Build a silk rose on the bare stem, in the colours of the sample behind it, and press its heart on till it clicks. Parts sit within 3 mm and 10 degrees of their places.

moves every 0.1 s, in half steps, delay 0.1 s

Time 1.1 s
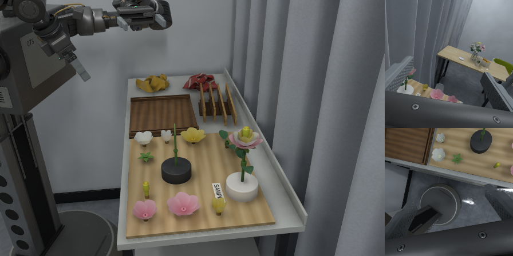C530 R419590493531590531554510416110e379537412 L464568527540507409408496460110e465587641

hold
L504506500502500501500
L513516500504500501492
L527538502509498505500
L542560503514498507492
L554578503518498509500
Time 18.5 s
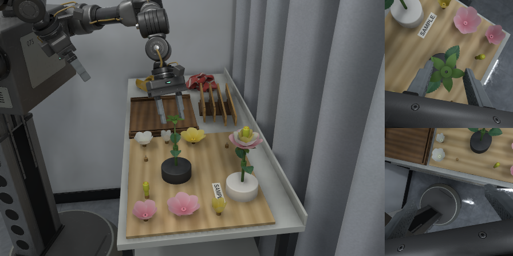C530 R419590493531590531554510416110e379536413 L484632493518589459409500458049e462569581

L499522502
L500526500
L500530500
L500530500
L500530500
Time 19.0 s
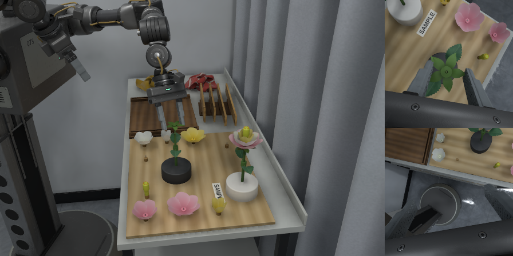C530 R419590493531590531554510416110e379536413 L484638493519589459409500458049e462573581

L500526500
L500520500
L500510500
hold
hold
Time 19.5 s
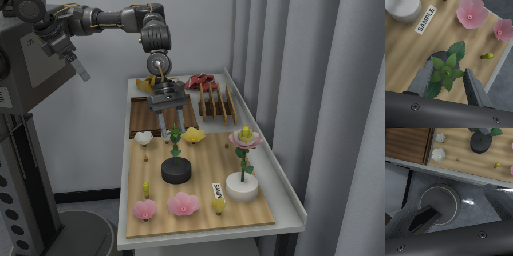C530 R419590493531590531554510416110e379537412 L484644493519589459409500458049e463577581

R508504495500502500500 L500500500500500500513
R522512487498506499500
R541524475499510497500
R560536465499516497500 L500498500
R574546455499520497500e515520495 L500486500
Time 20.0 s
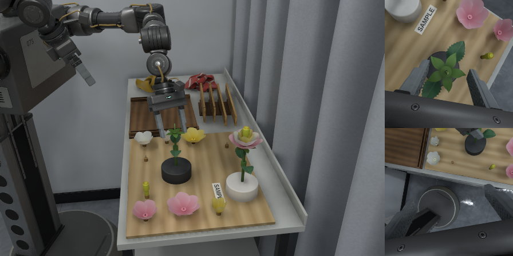C530 R425593490533590528550509414110e381538412 L484644493519589459409500458062e463577581

R581552449497522497500e516518497 L500472500
R581558449497522497500e525530497 L499446502
R578564452497522497500e536542496 L499428508
R577570454497522497500e537544497 L502434539
R574572455498522495500 L503462576
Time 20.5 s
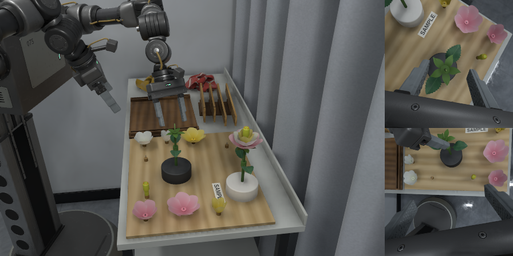C530 R446608477539590520533507406110e388546411 L484632494519589459409500458062e462570582

R571576458498524495500 L506484603
R570576460497524497500 L508498614
R570578460495524496500 L506504615
R569578458496522494500 L505504613
R567578457498522495500 L505504613
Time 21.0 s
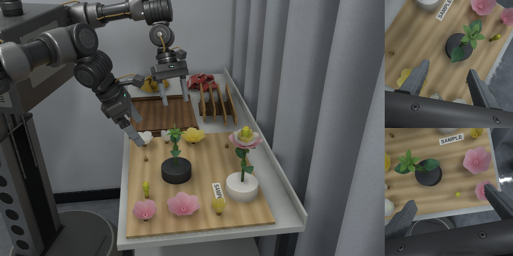C530 R464628466545589509513503401110e397559411 L485629520519589459409500458062e467569606

R567578457498522495497e532542512 L506506615
R567578457497524497500e533542515 L506506615
R569574460497524497500e534546517 L505504611e480494606
R569576460498522495500e533550519 L504502602e473484599
R567578459498522495500 L504502591e472488586
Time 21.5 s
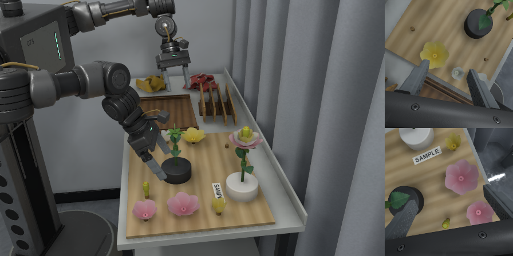C530 R481647455547588498493501400107e406571414 L487630549519589459409500458062e465570635

R559574462498520495500 L503502567
R548568469497516497500 L503500542
R528552483499508497500 L502502518
R511538493
R503518499 L498500499
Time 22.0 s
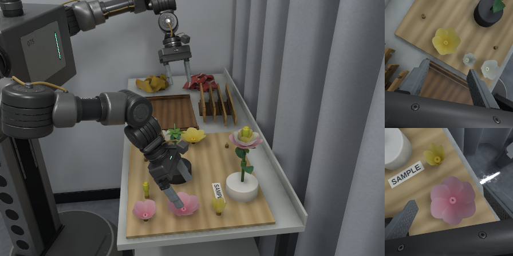C530 R493664448548587490481500402107e413582419 L488630562519589459409500458062e460569649

hold
R499498502
hold
R500500500
R500510500
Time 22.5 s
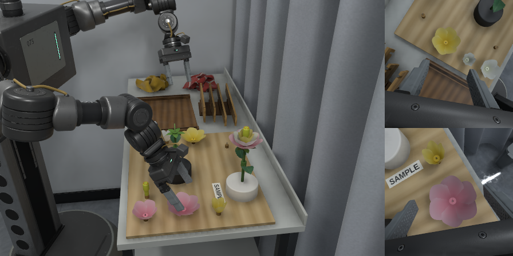C530 R493666448549587490481500402107e413584419 L488630562519589459409500458062e460569649

R500520500500500500495
R500532500
R500538500500500500493
R497538501
R500528500
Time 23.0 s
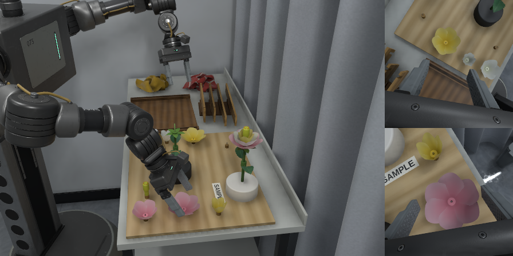C530 R493673448549587490481500402100e414588420 L488630562519589459409500458062e460569649

R498514499
hold
hold
R500500500500502500480
hold
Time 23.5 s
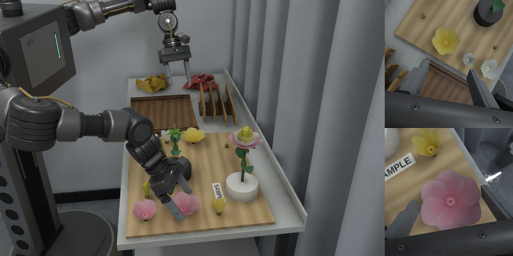C530 R493676448549587490481500402100e414590420 L488630562519589459409500458062e460569649

hold
hold
hold
hold
hold
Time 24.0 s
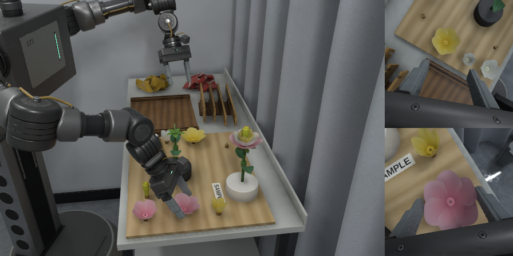C530 R493676448549587490480500402082e414590420 L488630562519589459409500458062e460569649

hold
R499500502500498500497
hold
R500500500501500498496
hold
hold
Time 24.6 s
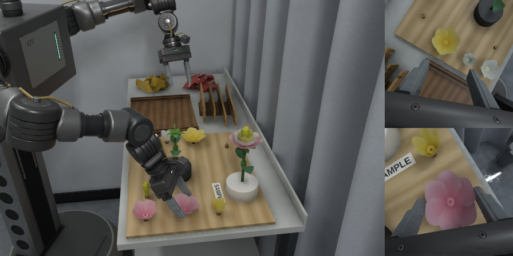C530 R493676448549587490481500402078e414590420 L488630562519589459409500458062e460569649

hold
R500500500500500500503
R500500500500500500497
R500500500500500500497
hold
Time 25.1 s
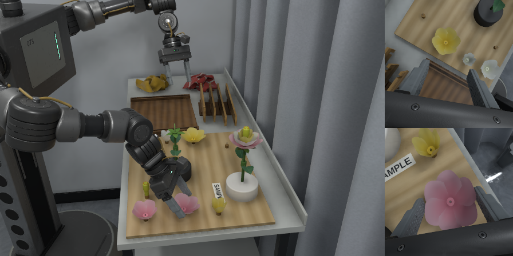C530 R493676448549586490480500402079e413590420 L488630562519589459409500458062e460569649

R500496500
R500492500
R500490500
R500490500
R500492500
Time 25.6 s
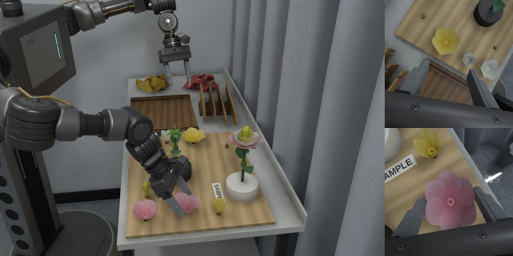C530 R493674448549586490480500402077e413590420 L488630562519589459409500458062e460569649

hold
hold
hold
R497488503
R495474507
R488450515
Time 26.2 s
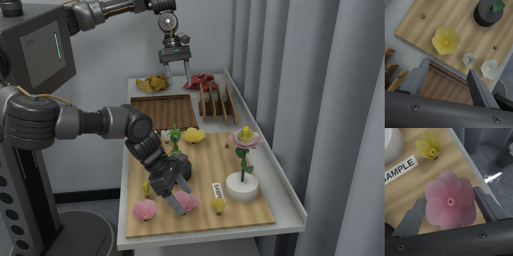C530 R492672448549586490480500402077e413589419 L488630561519589459409500458062e460569649

R481430527
R476410536
R474404540501500503500
R471402543e502432511
R470404546e503428516
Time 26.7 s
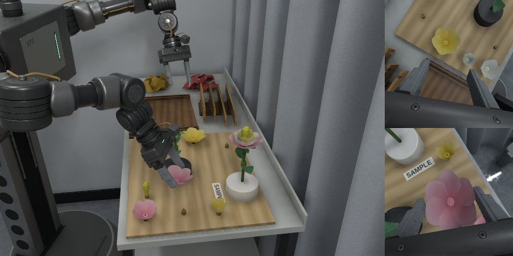C530 R487652456549586491480501402077e413578419 L488630562519589459409500458062e460569649

R466408551e503418525
R462414556e502402535
R459424559e501400543
R459440557e499414542
R469460544e499438536
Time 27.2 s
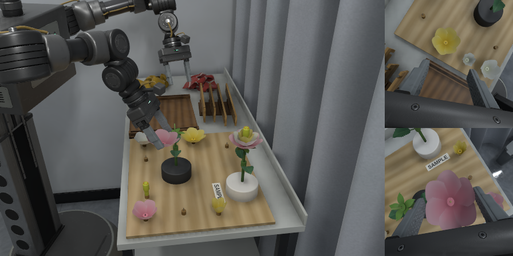C530 R478630469549587491480500402077e413556426 L488630562519589459409500458062e460569649

R481476527e499458525
R491488512
R499496502500500500500
hold
hold
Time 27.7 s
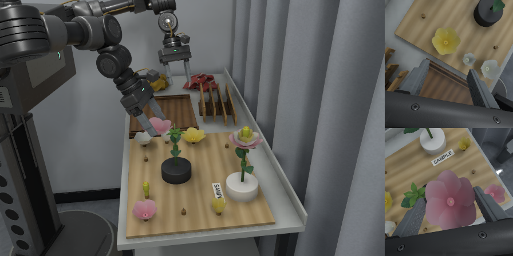C530 R474626474549587490480500402077e412546431 L488630561519589459409500458062e461569649

R505500510
R512500524
R526500544
R537500561
R542500569
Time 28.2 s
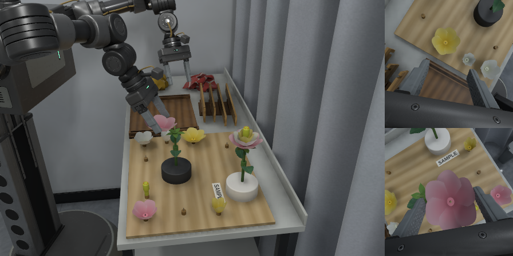C530 R478626480549587490480500402077e416546436 L487630561519589459409500458062e461569649

R540500569
R529502549
R518502530
R508506512
R501510503
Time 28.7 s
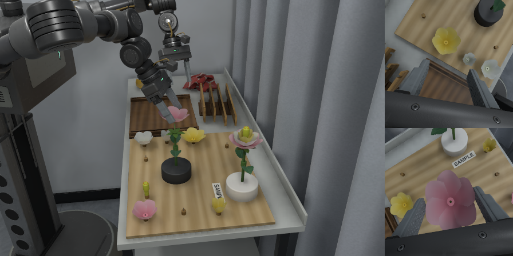C530 R486626493549587490480500402077e425547449 L488630562519589459409500458062e460569649

R500514500
R500516500e502504501
R499520502
R498522499
R498526499
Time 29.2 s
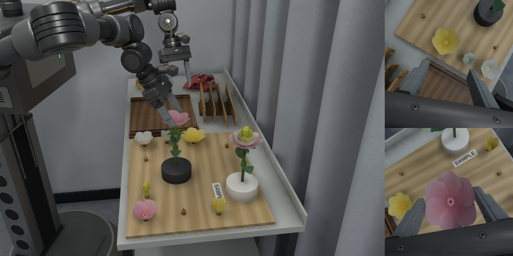C530 R486631494549587490480500402078e426549450 L488630562519589459409500458062e460569649

R501526498
R500522500
R500516500
hold
R498502499
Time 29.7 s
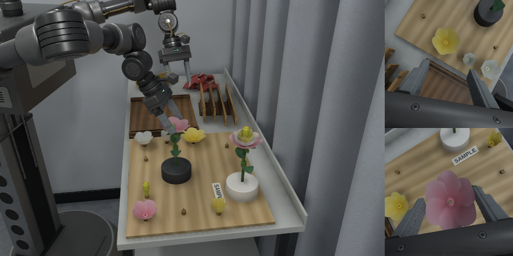C530 R486636493549587490480500402078e427553450 L488630562519589459409500458062e460569649

hold
hold
hold
R500500500500500500523
hold
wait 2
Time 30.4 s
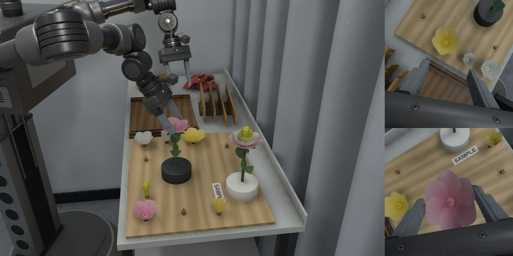C530 R486636493549587490480500402086e427553450 L488630562519589459409500458062e460569649

hold
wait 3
R500496500
R500484500
R497468503500498500497
R489446513500494500500
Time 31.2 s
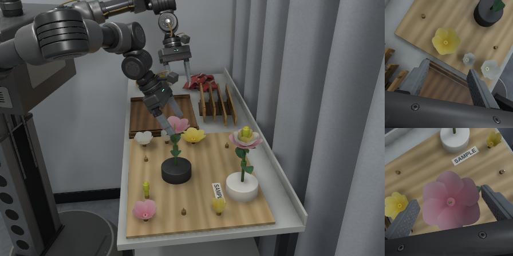C530 R486634493549587490480500402100e427552450 L488630562519589459409500458062e460569649

R478432530500490500500
R461434554499482502500
R446458576499472504497e488458526
R439500582499468504500e502482529
R439540582499468504497e518510530
